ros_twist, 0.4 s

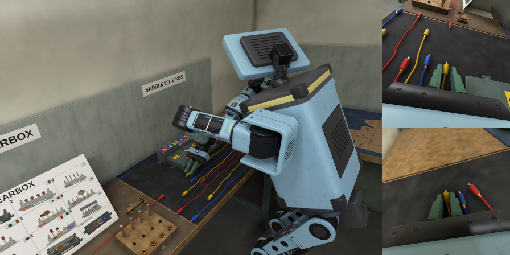R 448 -305 15, -1 -82 -58, -100 2 -1, 18. L 454 201 15, 0 82 -57, 100 -1 -1, 21. Base. Camera -248 944 760, 60 -67 -44, -77 -63 -8

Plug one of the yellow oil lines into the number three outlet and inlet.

right_twist: {linear: {x: 0.000, y: 0.000, z: 0.000}, angular: {x: 0.00, y: 0.00, z: 0.00}}
right_gripper: {position: 0.000}
left_twist: {linear: {x: 0.000, y: 0.000, z: 0.000}, angular: {x: 0.00, y: 0.00, z: 0.01}}
left_gripper: {position: 0.000}
cmd_vel: {linear: {x: 0.000, y: 0.000}, angular: {z: 0.000}}
